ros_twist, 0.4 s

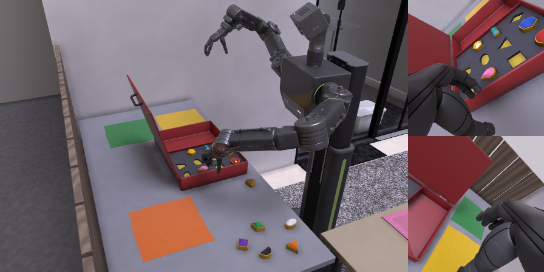R 353 -380 437, 0 0 -100, 100 0 0, 81, tips 13 -10 103, 18 89 104, 3 89 105, -11 90 102, -24 88 86. L 530 141 141, 1 0 -100, -29 96 -1, 45, tips 12 -11 105, 20 -69 105, 5 -69 105, -8 -34 55, -18 -33 50. Base. Camera 861 1223 951, -22 -83 -51, -96 27 -2

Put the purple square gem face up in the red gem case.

right_twist: {linear: {x: 0.000, y: 0.000, z: 0.002}, angular: {x: 0.00, y: 0.00, z: 0.00}}
right_gripper: {position: 0.081}
right_thumb: {thumb_x: 0.000, thumb_y: 0.000, thumb_z: 0.000}
right_index: {index_x: 0.000, index_y: 0.000, index_z: 0.000}
right_middle: {middle_x: 0.000, middle_y: 0.000, middle_z: 0.000}
right_ring: {ring_x: 0.000, ring_y: 0.000, ring_z: 0.000}
right_little: {little_x: 0.000, little_y: 0.000, little_z: 0.000}
left_twist: {linear: {x: -0.011, y: 0.197, z: -0.002}, angular: {x: -0.01, y: -0.01, z: 0.64}}
left_gripper: {position: 0.049}
left_thumb: {thumb_x: 0.000, thumb_y: 0.000, thumb_z: 0.000}
left_index: {index_x: 0.000, index_y: 0.000, index_z: 0.000}
left_middle: {middle_x: 0.000, middle_y: 0.000, middle_z: 0.000}
left_ring: {ring_x: 0.000, ring_y: 0.000, ring_z: 0.000}
left_little: {little_x: 0.000, little_y: 0.000, little_z: 0.000}
cmd_vel: {linear: {x: 0.000, y: 0.000}, angular: {z: 0.000}}
